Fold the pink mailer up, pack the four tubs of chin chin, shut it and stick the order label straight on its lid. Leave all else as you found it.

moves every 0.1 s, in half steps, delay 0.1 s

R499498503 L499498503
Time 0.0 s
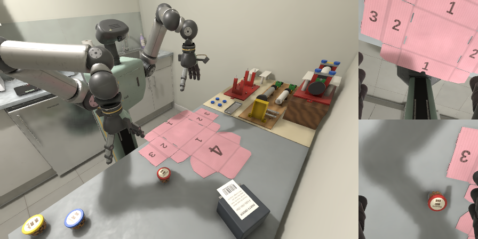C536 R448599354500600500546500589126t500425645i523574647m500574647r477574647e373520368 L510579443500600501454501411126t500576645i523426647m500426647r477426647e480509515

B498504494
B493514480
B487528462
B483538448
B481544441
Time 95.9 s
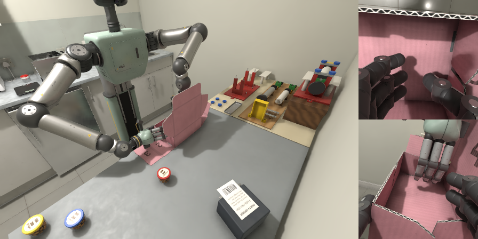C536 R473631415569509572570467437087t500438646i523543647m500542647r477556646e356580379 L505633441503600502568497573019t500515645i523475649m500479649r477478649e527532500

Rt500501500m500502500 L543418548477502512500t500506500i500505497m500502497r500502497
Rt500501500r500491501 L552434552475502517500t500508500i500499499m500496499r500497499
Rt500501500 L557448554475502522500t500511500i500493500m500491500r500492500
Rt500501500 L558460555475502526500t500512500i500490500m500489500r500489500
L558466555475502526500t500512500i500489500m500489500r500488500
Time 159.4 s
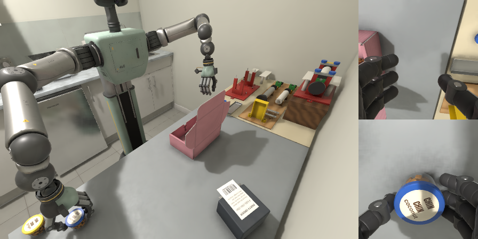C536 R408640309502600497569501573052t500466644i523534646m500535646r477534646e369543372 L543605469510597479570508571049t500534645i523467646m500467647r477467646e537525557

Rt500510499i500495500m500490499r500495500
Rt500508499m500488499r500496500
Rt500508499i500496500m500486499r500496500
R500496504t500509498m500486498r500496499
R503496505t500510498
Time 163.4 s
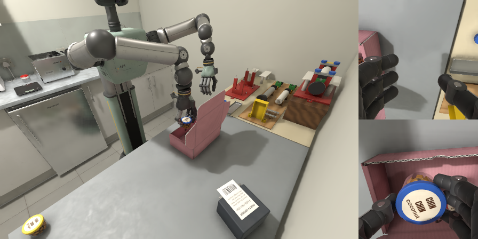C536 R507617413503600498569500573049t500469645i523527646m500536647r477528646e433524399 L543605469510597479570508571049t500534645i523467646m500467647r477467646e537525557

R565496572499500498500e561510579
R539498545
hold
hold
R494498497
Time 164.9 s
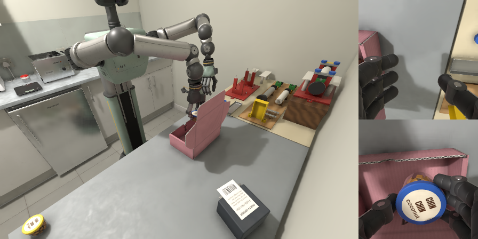C536 R519618425503600498569499573049t500469645i523527646m500536647r477528646e445524414 L543605469510597479570508571049t500534645i523467646m500467647r477467646e537525557

R503570494
R501558497
R498548501
R496540500
R496530500
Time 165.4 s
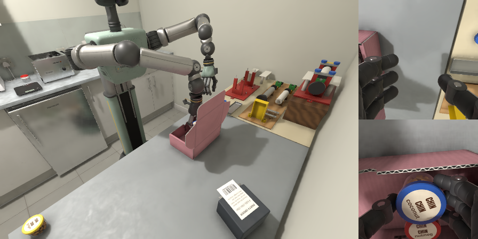C536 R520635424503600498569500572049t500469645i523527646m500536647r477528646e448535415 L543605469510597479570508571049t500534645i523467646m500467647r477467646e537525557

R496520500t500507499m500490499r500499500
R497508499t500503500i500499500m500497500
Rt500499500i500501500m500501500r500501500
R496498500
Rt500499500i500502500m500501500r500501500
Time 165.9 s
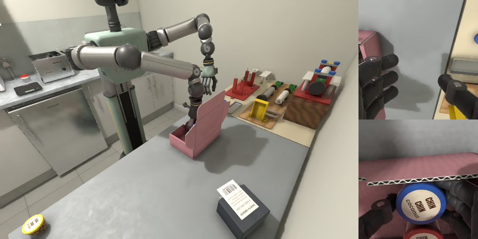C536 R520639424503600498569500572052t500468645i523528646m500537647r477528646e449539415 L543605469510597479570508571049t500534645i523467646m500467647r477467646e537525557

Rm500501500r500502500
Rt500497500i500503500m500503500r500504500
Rt500492500i500509500m500506500r500509500
Rt500491499i500511500m500507499r500510500
Rt500493500m500504499
hold
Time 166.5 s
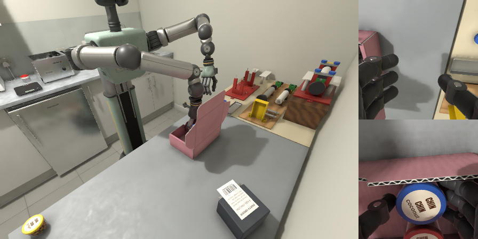C536 R520639424503600498569500572063t500462645i523536646m500542647r477536646e449539415 L543605469510597479570508571049t500534645i523467646m500467647r477467646e537525557

Rm500499500
Rm500498500
Rm500497500
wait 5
R496498497
hold
hold
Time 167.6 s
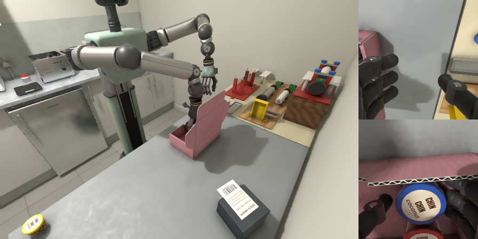C536 R520639424503600498569500572066t500458645i523540646m500541646r477540646e449539415 L543605469510597479570508571049t500534645i523467646m500467647r477467646e537525557

hold
R496470502
R495440503500498500500t500498500i500502500m500501500r500502500e496458505
R493418499t500495500i500505500m500504500r500505500
R485414492
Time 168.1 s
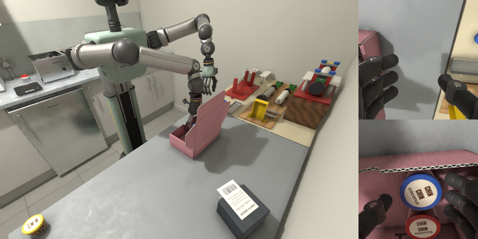C536 R520631424503600498569500573066t500457645i523541646m500541646r477541646e448534415 L543605469510597479570508571049t500534645i523467646m500467647r477467646e537525557

R463436472
R438466451
R423486439
R416496433
R413500433e432488439
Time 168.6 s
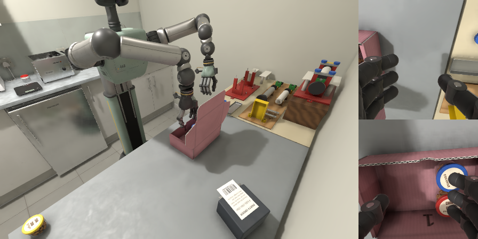C536 R506619412503600498569499573074t500454645i523545646m500545646r477545646e436523403 L543605469510597479570508571049t500534645i523467646m500467647r477467646e537525557

R416498433e428488445
R417498435e426492448
R414500434e426496453
R416500433e424498458
R415500432e422500464
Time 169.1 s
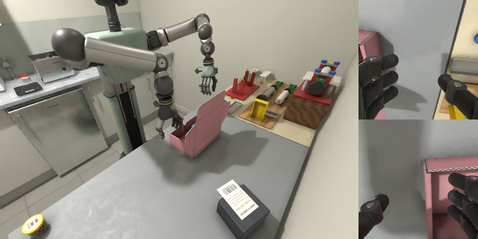C536 R484619394504600497569499573074t500454645i523545646m500545646r477545646e414520386 L543605469510597479570508571049t500534645i523467646m500467647r477467646e537525557

R416500433e423498470
R416498433
R414498434
R416500433
R417500435
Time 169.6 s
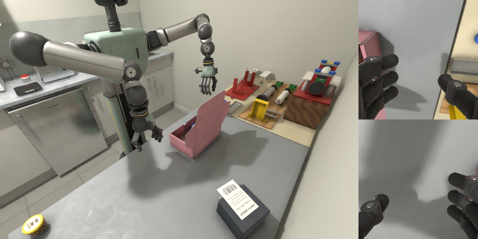C536 R460620375503600497569500573074t500454645i523545646m500545646r477545646e391520378 L543605469510597479570508571049t500534645i523467646m500467647r477467646e537525557

R418498434e433504492
R417498435e435504496
R417498435e438506498
R417500435
R418500434
